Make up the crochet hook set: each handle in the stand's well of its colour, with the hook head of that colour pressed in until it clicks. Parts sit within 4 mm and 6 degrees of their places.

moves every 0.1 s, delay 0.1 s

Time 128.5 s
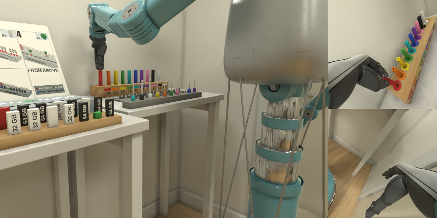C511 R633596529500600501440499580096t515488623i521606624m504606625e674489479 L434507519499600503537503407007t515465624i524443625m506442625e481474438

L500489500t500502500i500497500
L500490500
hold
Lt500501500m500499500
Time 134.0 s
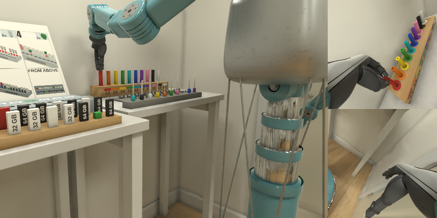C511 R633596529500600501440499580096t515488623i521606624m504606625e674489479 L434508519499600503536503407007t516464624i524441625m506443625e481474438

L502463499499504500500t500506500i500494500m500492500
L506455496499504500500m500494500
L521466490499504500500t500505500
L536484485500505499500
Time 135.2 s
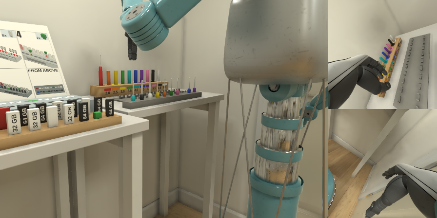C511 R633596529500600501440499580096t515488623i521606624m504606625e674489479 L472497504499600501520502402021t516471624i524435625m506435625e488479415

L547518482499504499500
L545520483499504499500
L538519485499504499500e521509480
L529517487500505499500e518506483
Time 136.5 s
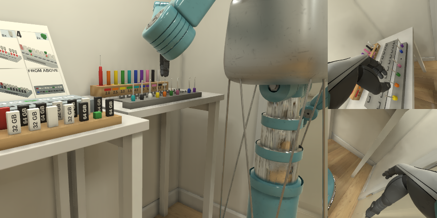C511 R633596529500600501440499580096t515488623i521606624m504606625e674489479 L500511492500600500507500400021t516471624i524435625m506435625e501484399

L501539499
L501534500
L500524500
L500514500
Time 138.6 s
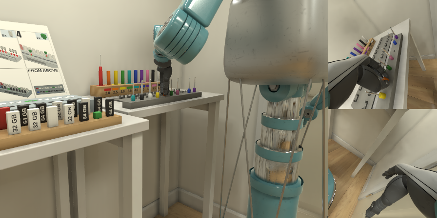C511 R633596529500600501440499580096t515488623i521606624m504606625e674489479 L501528492500600500507500400005t515464624i524445625m506444625e508487396

L499466510500497500500
L496463521500496500500
L491466532500495500500t500491498
L480472536500495500500
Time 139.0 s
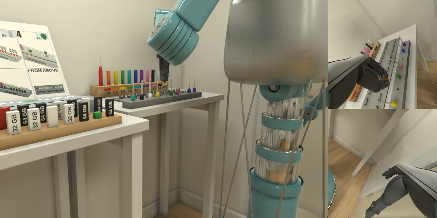C511 R633596529500600501440499580096t515488623i521606624m504606625e674489479 L500514498500600501511501401005t516464624i524445625m507444625e504487402

L467478533500495500500t500491497e483501542
L457484526501495500500t500490497
L452487521501495500500i499505498
L450489519501495501500t500489496i499506498m499506497
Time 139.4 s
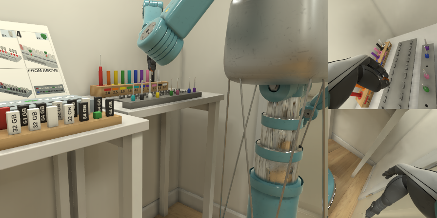C511 R633596529500600501440499580096t515488623i521606624m504606625e674489479 L485506510500600501519501402005t516464624i524445625m507444625e496488420

L449489519501495501500t500488496
L449490518501494501500i498506498m499507497
L450489518501494500500i498506498
L450490518501495500500
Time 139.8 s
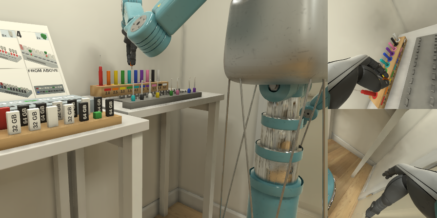C511 R633596529500600501440499580096t515488623i521606624m504606625e674489479 L464501518500600502526502404004t515463624i524445625m506444625e489483430

L450490518501495501500
L455493516501495501500
L464498513501495501500
L477504508500496501500
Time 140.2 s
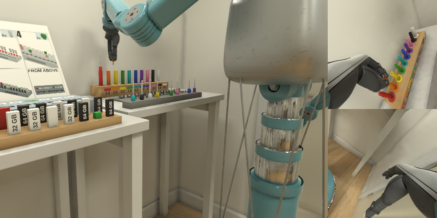C511 R633596529500600501440499580096t515488623i521606624m504606625e674489479 L444498525500600503533502406004t515463624i524445625m505445625e483475441

L490509504
L498511501
L500510500
L500506500
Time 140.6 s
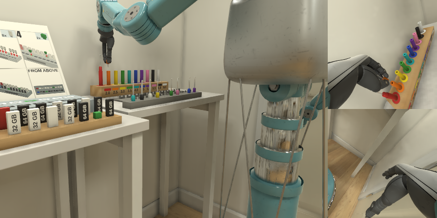C511 R633596529500600501440499580096t515488623i521606624m504606625e674489479 L440501527500600503535503407004t515463624i524445625m505445625e482474444

L500503500
hold
hold
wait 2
L501502500
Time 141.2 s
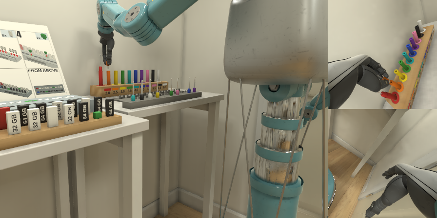C511 R633596529500600501440499580096t515488623i521606624m504606625e674489479 L440502527499600503535503407004t515463624i524445625m505445625e483475444

L502504501t499488496
L501505501
L500506500
L500506500
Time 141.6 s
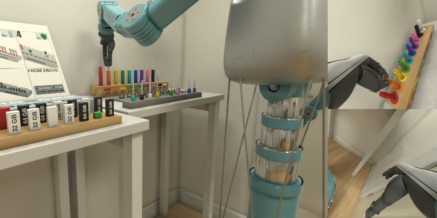C511 R633596529500600501440499580096t515488623i521606624m504606625e674489479 L441504527499600503536503407004t515463624i524445625m505444625e483475444

L500505500
hold
hold
hold
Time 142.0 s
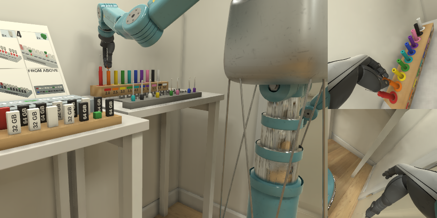C511 R633596529500600501440499580096t515488623i521606624m504606625e674489479 L440506527499600503535503407004t515463624i524445625m505444625e484476444

L500504500t500494498i499503499m500504498
L500507500t500499500i500501500m500501500
L500506500t500501500i500499500m500499500
L500501500t500501500i500498500m500498500
L501494499t500502500i500497500m500497500
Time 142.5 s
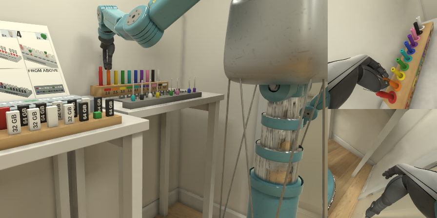C511 R633596529500600501440499580096t515488623i521606624m504606625e674489479 L440507527499600503535503407006t515465624i524445625m505444626e484476444

L500489498
L500491498
Li500497500m500498500
hold
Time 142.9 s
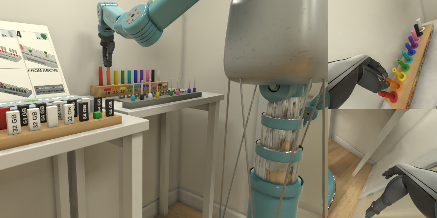C511 R633596529500600501440499580096t515488623i521606624m504606625e674489479 L441504527499600503535503407010t515467624i524442625m505441626e483475443

Lm501498500
hold
Lt500497500i500504500m501505499
Lt500496500i500505500
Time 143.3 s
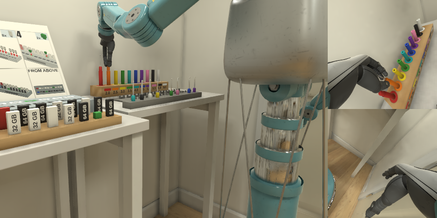C511 R633596529500600501440499580096t515488623i521606624m504606625e674489479 L441504527499600503535503407013t515467624i524439625m506439626e483475443

L500501500i500505500m500506500
Lt500496500i500505500m500505500
L500503500t500497500i500505500m500505500
L500510499t500497501i500505500m500504500
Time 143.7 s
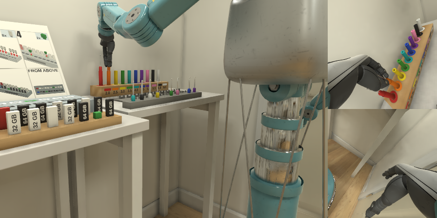C511 R633596529500600501440499580096t515488623i521606624m504606625e674489479 L441505527499600503535503407002t515462624i524445626m507446625e483476443

L501516498t500499499i500502499m500501499
L501516498t501494497i499503498m499502498
L501513498t501493497m500501499
L500503499t501494498m500502499
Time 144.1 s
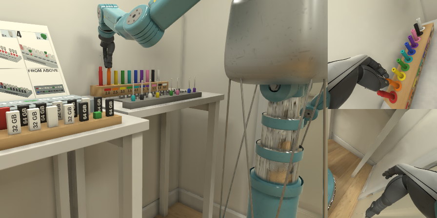C511 R633597529500600501440499580096t515488623i521606624m504606625e674489479 L440506527499600504536504407000t514463624i524447625m506448624e484476443

L500497500
L500496501
hold
Lt501496499
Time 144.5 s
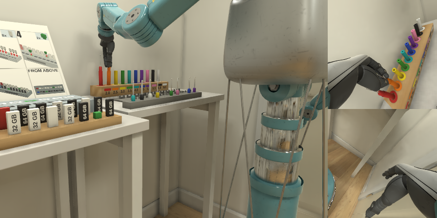C511 R633596529500600501440499580096t515488623i521606624m504606625e674489479 L440505527499600503536503407000t515460623i524447625m506448624e483476443

hold
Lt501496499
L500501500t501498500i499500500m499500500
Lt500503501i500496501m500495501
L500502500t500508501i500492500m500491501
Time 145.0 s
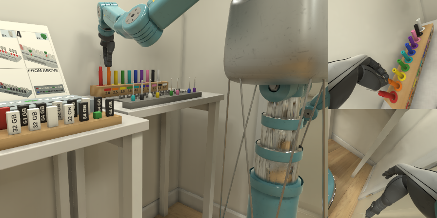C511 R633596529500600501440499580096t515488623i521606624m504606625e674489479 L441505527499600503535503407000t515459623i523448625m506449624e483476443

L500503500t500508501i501491500m501490501
L500506500i500492500m500491501
L500509500m500493502
L500509500
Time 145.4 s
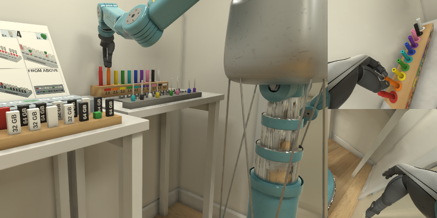C511 R633596529500600501440499580096t515488623i521606624m504606625e674489479 L441506527499600503535503407013t515467624i524438625m506439625e484476443

Lt500501500i500501500m500500501
Lm500502500
hold
hold
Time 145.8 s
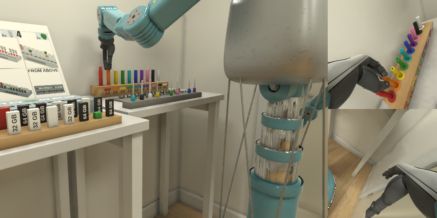C511 R633596529500600501440499580096t515488623i521606624m504606625e674489479 L441508527499600503535503407015t515467624i524438625m506438626e484476443

L500500500t500498500i500501500m500503499
L500501500t500496500i500504500m500506499
Lt500496500
Lt500496500i500504500m500504500
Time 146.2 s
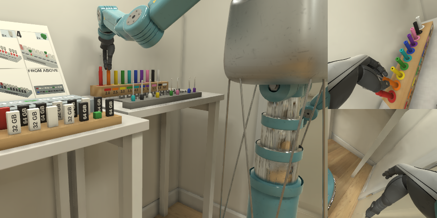C511 R633596529500600501440499580096t515488623i521606624m504606625e674489479 L440508527499600503535503407009t515465624i524440625m506442625e484476443

L500498500t500498499i500500499m500500499
L500496500t501494498i499501499m500501499
L500496500t501491497i499503499m500503498
hold
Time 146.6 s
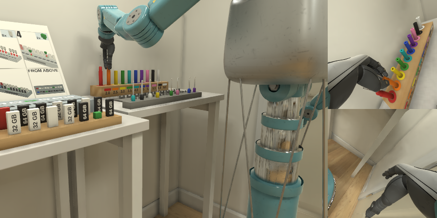C511 R633596529500600501440499580096t515488623i521606624m504606625e674489479 L441507527499600503535503407006t516463624i524441625m506442625e484476443

Lm500504498
Lt500493498i499504499m500505499
hold
hold
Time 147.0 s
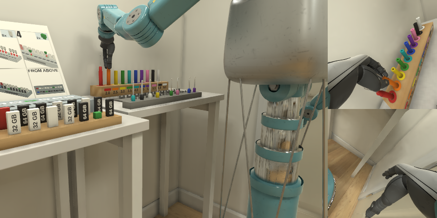C511 R633596529500600501440499580096t515488623i521606624m504606625e674489479 L441507527499600503535503407005t516463624i523442625m507443625e484476443

hold
L500503500t500496499i500502499m500502499
L500505500t500499500i500499500m500499500
Lt500501500
L500498500t500501500i500498500m500498500
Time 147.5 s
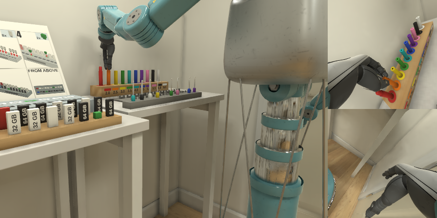C511 R633596529500600501440499580096t515488623i521606624m504606625e674489479 L441508527499600503535503407006t515464624i523442625m507443625e484476443

L500489500500501500500t500502500i500498500m500498500
L500477500500503500500t500503500i500497500m500497500
L502464498500504500500t500506500i500494500m500493500
L505457496500504500500i500496500m500494500
